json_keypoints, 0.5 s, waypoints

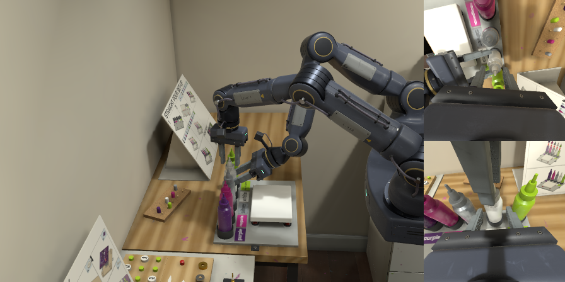R 589 15 89, 84 10 -53, 12 -99 0, 52. L 607 16 150, 0 0 -100, 99 -13 0, 39. Base. Camera 293 1318 951, 24 -85 -48, -97 -24 -6
{"right": {"points": [488.3, 2.8, 152.8, 584.8, 50.3, 88.6, 593.2, -21.1, 88.6]}, "left": {"points": [607.1, 16.1, 269.5, 636.0, 12.7, 149.4, 577.5, 20.2, 149.6]}, "base": [0.0, 0.0, 0.000]}

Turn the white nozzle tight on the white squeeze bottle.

{"right": {"points": [500.8, 4.5, 144.5, 599.6, 32.1, 80.4, 603.3, 0.5, 80.4]}, "left": {"points": [606.5, 16.4, 254.3, 616.0, 20.7, 134.3, 597.5, 13.1, 134.3]}}
